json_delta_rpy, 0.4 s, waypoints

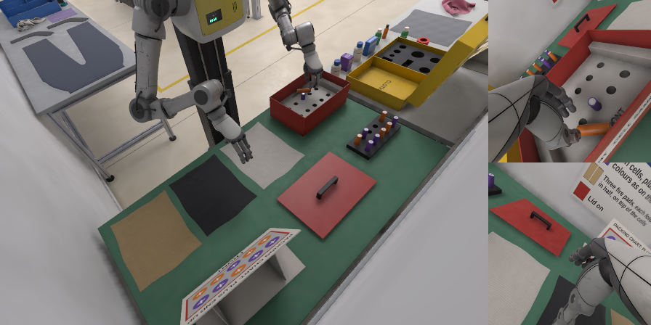R 489 -273 1004, 0 0 -100, 100 1 0, 104, tips 9 -10 133, 25 112 135, 7 113 135, -11 113 131. L 363 289 927, -6 4 -100, -96 27 7, 30, tips 15 -28 134, 26 -74 135, 7 -74 135, -11 -44 71. Base. Camera 1033 -598 1727, -52 33 -79, 65 76 -11

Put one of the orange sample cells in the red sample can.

{"right": {"position": {"x": 0.1, "y": 0.2, "z": 0.0}}, "left": {"position": {"x": -13.0, "y": 2.6, "z": -18.7}, "rotation": {"roll": 0.6, "pitch": 6.0, "yaw": -25.0}, "thumb": {"thumb_x": 0.0, "thumb_y": 0.1, "thumb_z": 0.1}, "index": {"index_x": -0.1, "index_y": 0.1, "index_z": 0.7}, "middle": {"middle_x": 0.0, "middle_y": 0.0, "middle_z": 0.2}, "ring": {"ring_x": 0.0, "ring_y": 0.0, "ring_z": -0.1}}}
